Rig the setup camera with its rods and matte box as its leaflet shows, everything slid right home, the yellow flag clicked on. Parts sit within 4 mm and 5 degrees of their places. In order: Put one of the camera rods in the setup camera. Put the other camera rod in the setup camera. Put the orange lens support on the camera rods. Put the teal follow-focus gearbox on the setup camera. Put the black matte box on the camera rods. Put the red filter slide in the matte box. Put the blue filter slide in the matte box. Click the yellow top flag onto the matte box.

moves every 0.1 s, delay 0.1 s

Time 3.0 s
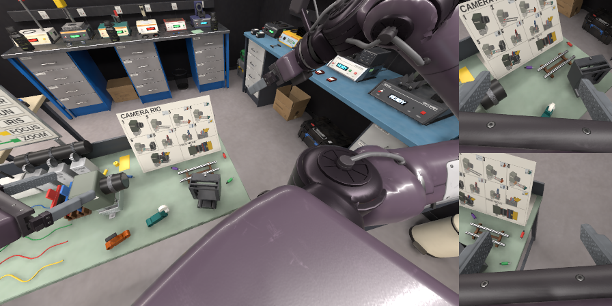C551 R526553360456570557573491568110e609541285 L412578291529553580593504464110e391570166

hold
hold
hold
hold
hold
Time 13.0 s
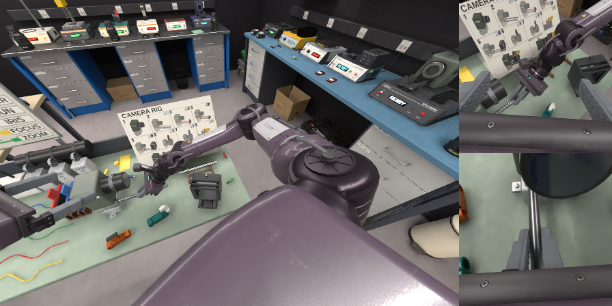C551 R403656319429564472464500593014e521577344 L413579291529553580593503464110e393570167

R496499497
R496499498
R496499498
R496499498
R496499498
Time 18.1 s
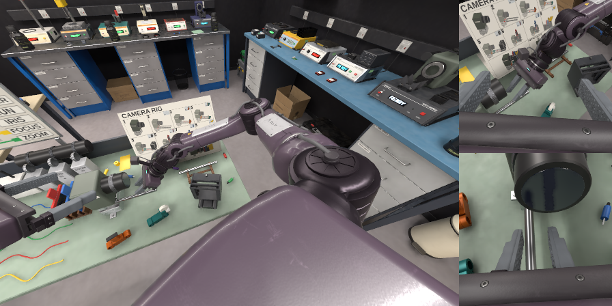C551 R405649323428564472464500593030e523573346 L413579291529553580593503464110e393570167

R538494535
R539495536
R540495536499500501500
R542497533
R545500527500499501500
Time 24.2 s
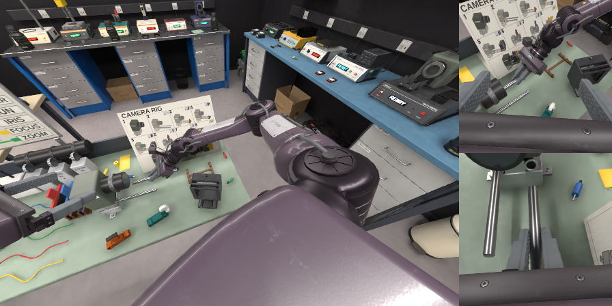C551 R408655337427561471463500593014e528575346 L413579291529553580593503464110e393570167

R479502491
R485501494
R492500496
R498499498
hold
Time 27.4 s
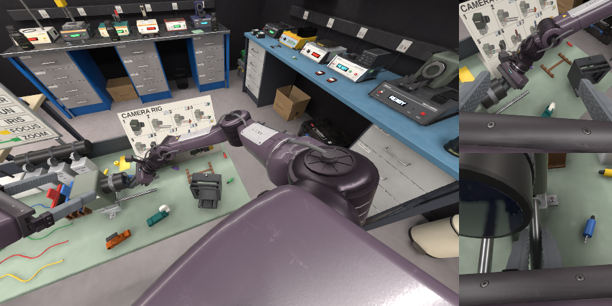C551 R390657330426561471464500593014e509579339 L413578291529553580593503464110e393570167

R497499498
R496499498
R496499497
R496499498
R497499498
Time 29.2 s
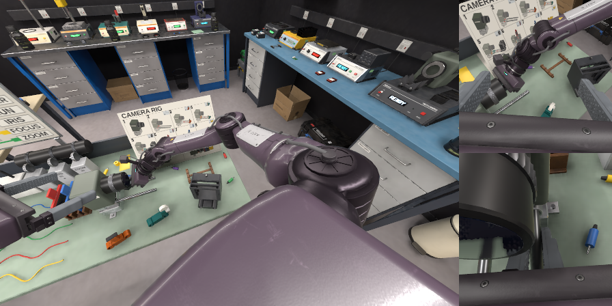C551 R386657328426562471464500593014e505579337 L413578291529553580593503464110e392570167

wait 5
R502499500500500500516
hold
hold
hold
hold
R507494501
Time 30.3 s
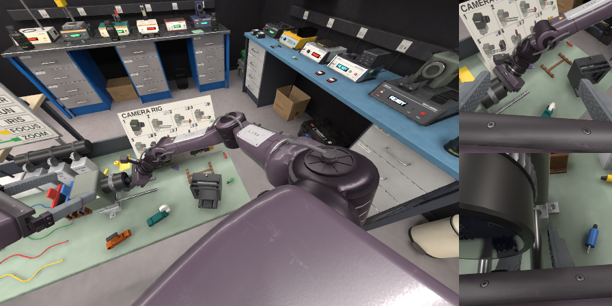C551 R386657328426561471464500593030e505579337 L413578291529553580593503464110e393570167

R513489504
R516486506
R517487505
R517489500500503500500
R518492493499507500500
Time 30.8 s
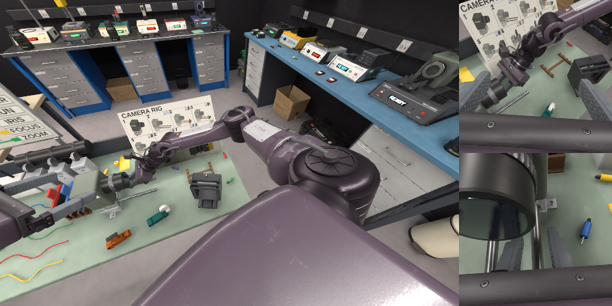C551 R392652330426562472464500593030e512576341 L413578291529553580593503464110e393570167

R521493486500510500500
R524493482500513500500
R526493477500516500500
R527493475500517500500
R525492472500518500500
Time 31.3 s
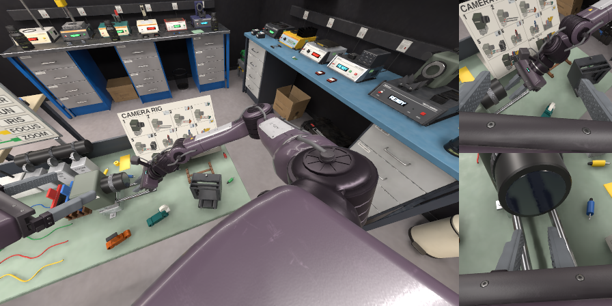C551 R403648323422562488484500599030e527577345 L413578291529553580593503464110e393570167

R521491470500519499500
R515490467500519499500
R509489465500518500500
R501491462500518500500
R495494460500518499500
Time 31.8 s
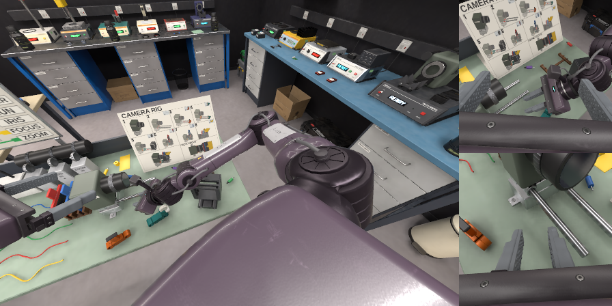C551 R413643306423562515519500598030e530583343 L413578291529553580593503464110e392570167

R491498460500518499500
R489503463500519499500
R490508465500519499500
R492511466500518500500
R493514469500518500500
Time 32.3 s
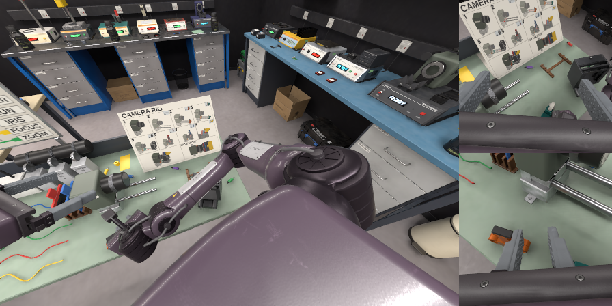C551 R408643285434564540552500586030e507595328 L413579292529553580593503464110e393570167

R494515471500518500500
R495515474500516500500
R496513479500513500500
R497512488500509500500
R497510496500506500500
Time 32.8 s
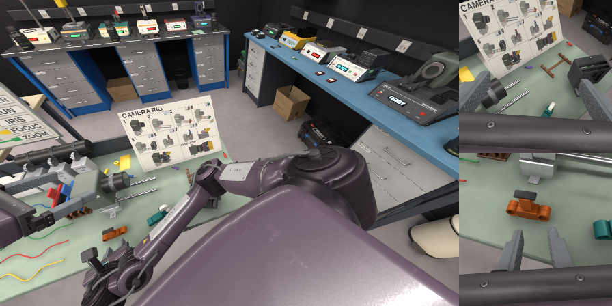C551 R404652271450564558575500566030e490600306 L413579292529553580593503464110e393570168

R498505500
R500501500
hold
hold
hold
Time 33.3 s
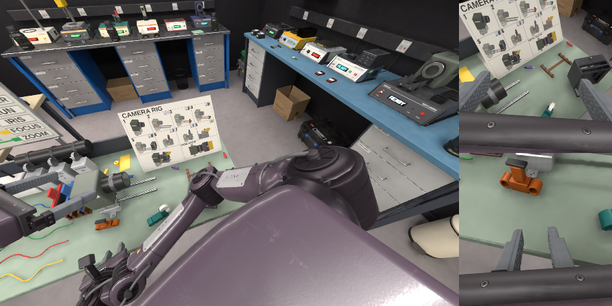C551 R403655269453564561579500561030e488601302 L413579292529553580593503464110e393570168

R501495500e500497499 L502496500e500497501
R501488500e500489499 L502488500e500489501
R502480500e500482499 L502480500e500482501
R502475500e500479500 L502475500e499479502
R502474500e500479500 L502474500e499479502
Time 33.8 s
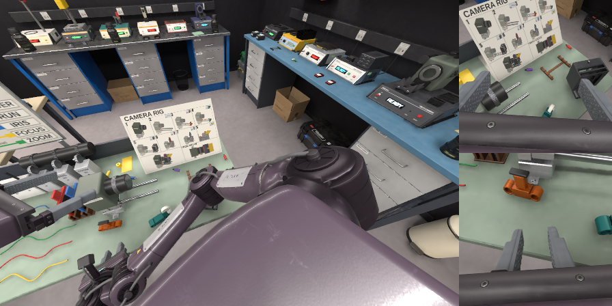C551 R403654269453564561579500562030e488602302 L413578292529553580593503464110e393571168

R501476501e500479500 L502476500e499479502
R501479501e500480499 L502480500e500480500
R501485500e500481497 L502485500e501482499
R501493499e500489497 Le501490498
Re500497498
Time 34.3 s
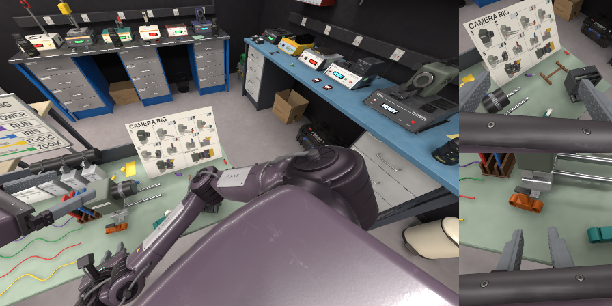C551 R403654269453564561579500561030e488601302 L413578292529553580593503464110e392571168

hold
L501498500
hold
R502499501500500501503
R501500503500497501500
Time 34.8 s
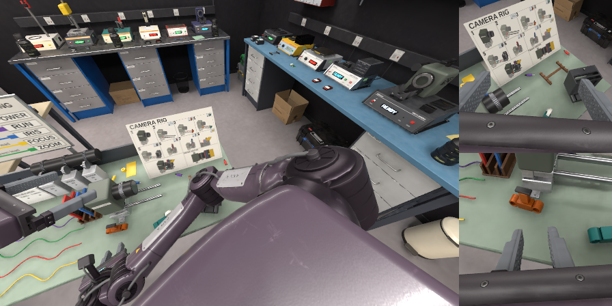C551 R403654269453564561579500562030e488600302 L413578292529553580593503464110e393570168

R500501506500493500500
R499502509500489500500
R498503512500486501500
R497504514501483501500
R497504515501482501500e512489528
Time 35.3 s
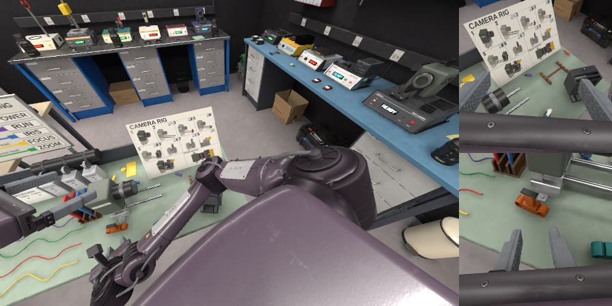C551 R402656274442563551566500575033e491599310 L413578292529553580593503464110e393570168

R497504515501482502500e513487527
R496504515501481502500e511484526
R496504515500481501500
R497505515500481501500
R498505515500481501500
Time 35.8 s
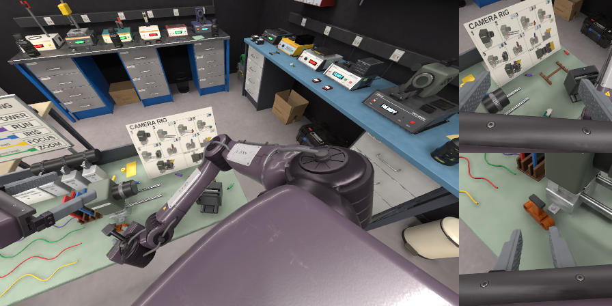C551 R399659282426561528536500593033e497590325 L413579292529553580593503464110e393570167

R498504515500482501500
R498504514500482501500
R497505514500481501500
R497505514500481501500
R498505514500482501500
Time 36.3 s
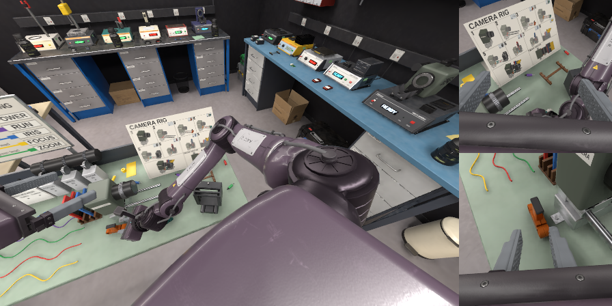C551 R396662290420560501501500600033e502581334 L413579291529553580593503464110e393570167

R498505512500484501500
R497505509499487501500
R496505505499491500500
R496504502500495500500
R498502501
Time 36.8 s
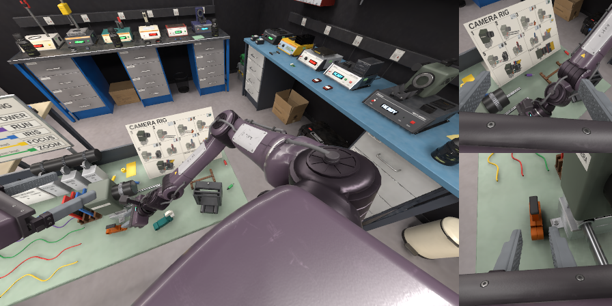C551 R394665295421559481477501597033e502577336 L413579291529553580593503464110e393570167

hold
hold
hold
R495504498
R488509496
R484512495500499500500
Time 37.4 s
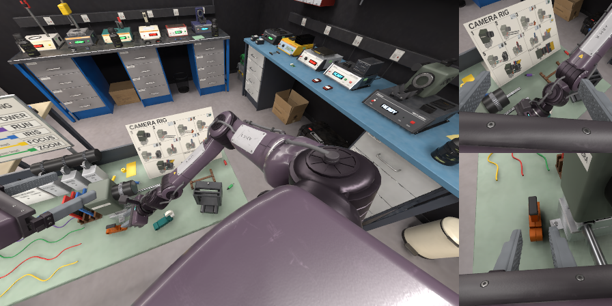C551 R392667295422559481476501597033e501578335 L413579291529553580593503464110e393570167

R482513495
R483513495501500501500
R486512495
R488510497
R490507497500500500500
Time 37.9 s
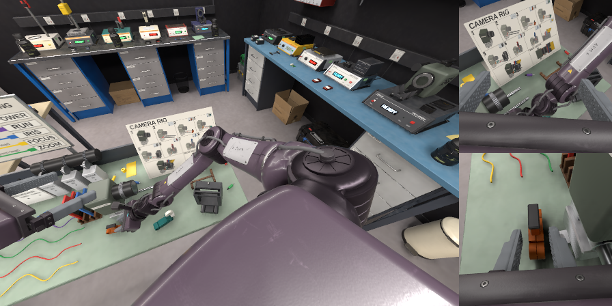C551 R383674292421559480475500597033e493585325 L413579291529553580593503464110e393570167

R495504498
hold
R501499501
hold
R502498500500500500467
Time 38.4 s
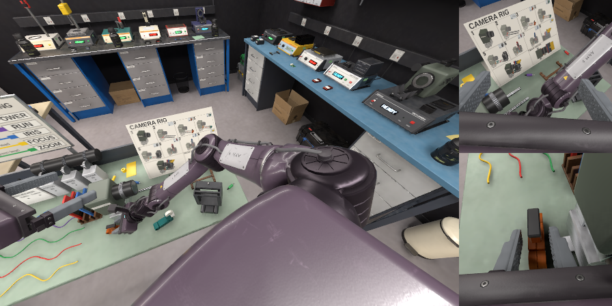C551 R380677291422559480475500597033e491587321 L413579291529553580593503464110e393570167

hold
R501499500
hold
hold
hold
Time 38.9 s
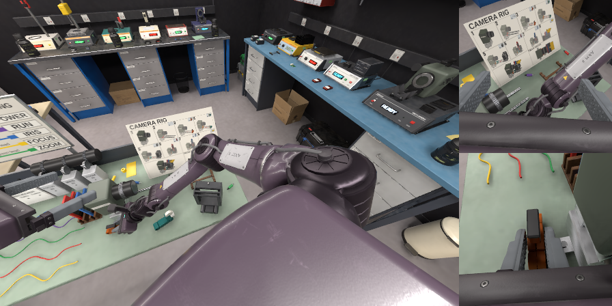C551 R379677291422559480475500597014e491587321 L413579291529553580593503464110e393570167

R502498500
R502490500
R502482500
R504480501500501500500
R507482501500503500500
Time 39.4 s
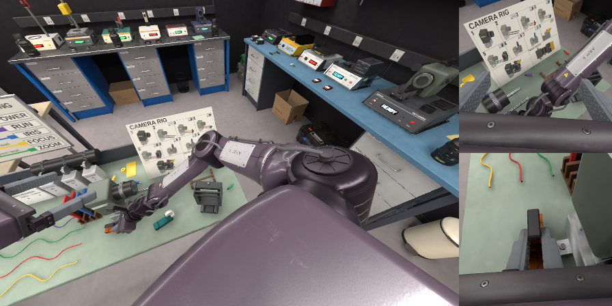C551 R380673291422559480476500597013e491584324 L413579291529553580593503464110e393570167

R514484502500507500500
R521484502500511501500
R529483504500514501500e518494517
R534481506499517501500e520494517
R538480507499518500500
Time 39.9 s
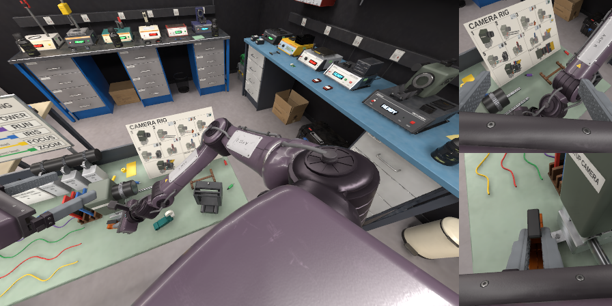C551 R388664292419559493491500600013e498580332 L413579291529553580593503464110e393570167

R539480508500519500500
R539479510500519500500
R539479512499520500500
R538480516500520501500
R536482519500519501500
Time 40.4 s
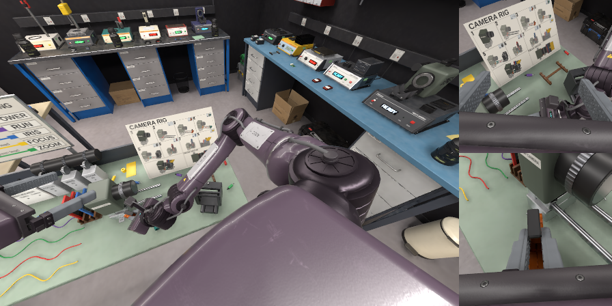C551 R409653298422559521527501596013e511578340 L413578291529553580593503464110e393570167

R531487523500519500500
R525492526500520500500
R519499528500520501500
R515506530500519501500
R511512531500519500500
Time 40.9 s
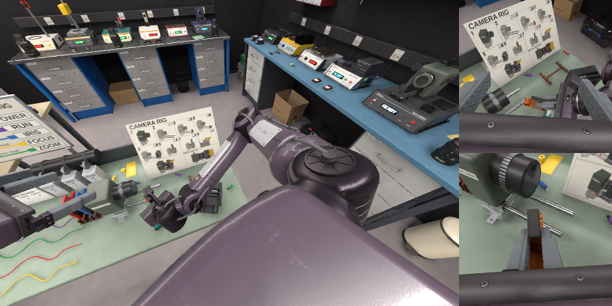C551 R424647310434559547560502580013e518579342 L413578291529553580593503464110e392570167

R508515530500520500500
R506519530500520501500
R503520529500519501500
R501521526500517500500
R500521522500515500500
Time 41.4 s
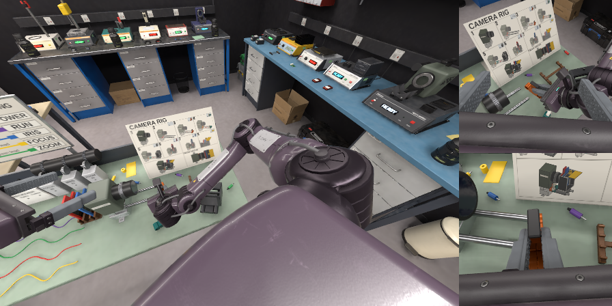C551 R427656327456559568585502553013e519588338 L413578291529553580593503464110e393570167

R498519516500511501500
R495515509500507501500
R493512503500504500500
R492510498
R496506497
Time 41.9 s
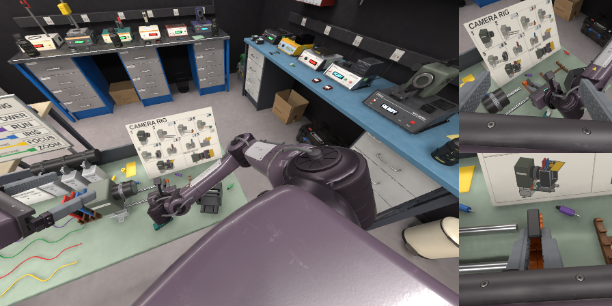C551 R425666335469559575593502536013e515596330 L413578291529553580593503464110e393570167

hold
hold
hold
hold
hold
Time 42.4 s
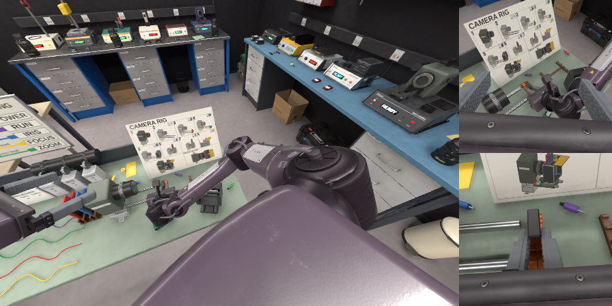C551 R423668334470559575593502536013e513597329 L413578291529553580593503464110e393570167

R499499498
R497499497
R497499497
R497499497
R496499497499500501500
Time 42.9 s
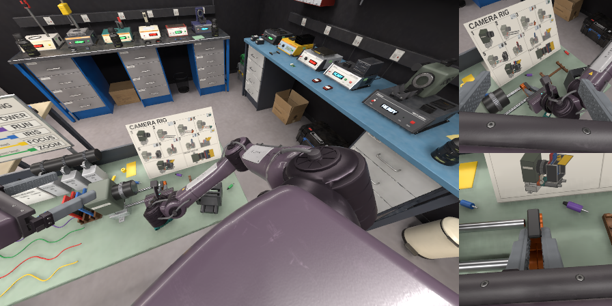C551 R422668333470559575593502536013e512597328 L413579291529553580593503464110e393570167

R496499498
R496499498500500500500
R496499498
R496499498
R498499498
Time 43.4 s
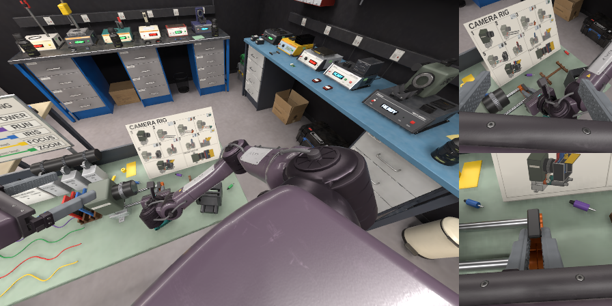C551 R419668332470559575593503536013e510598326 L413579291529553580593503464110e393570167

R500499499
hold
hold
R494498497
R486498494
R480498491
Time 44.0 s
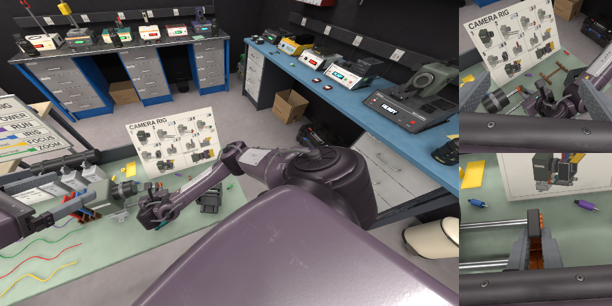C551 R416668331469559575593503536013e508599325 L413578291529553580593503464110e392570167

R478498490
R478498490
R479498491
R481498492
R483498493
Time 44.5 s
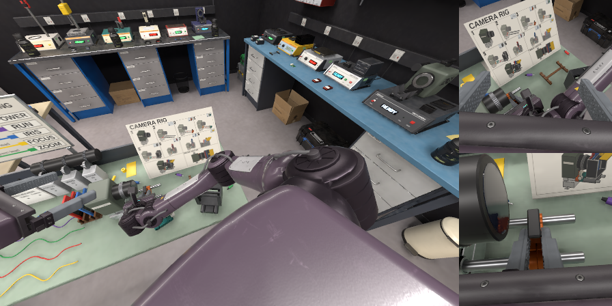C551 R403668326470559575593503536013e499600317 L413579291529553580593503464110e393570167

R488498494
R493498496
hold
hold
hold
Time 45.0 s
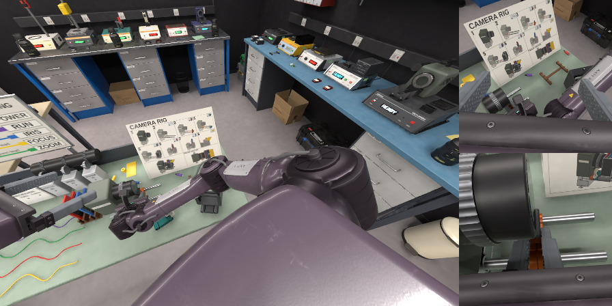C551 R398667324469559575593503536013e494600311 L413579291529553580593503464110e393570167

R501499500
R501499500500501500510
R501499500500501500507
hold
hold
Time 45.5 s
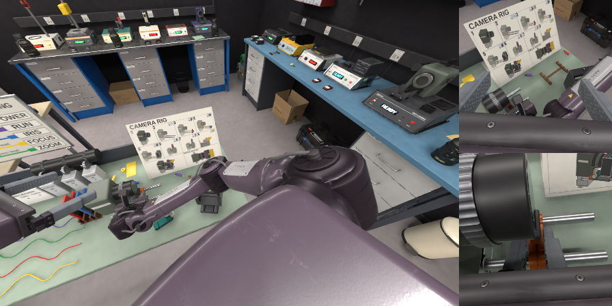C551 R398668324470559575594503535023e494600311 L413578291529553580593503464110e393570167

R503498499
R505493493
R507487486
R509485482
R509485482500499500500
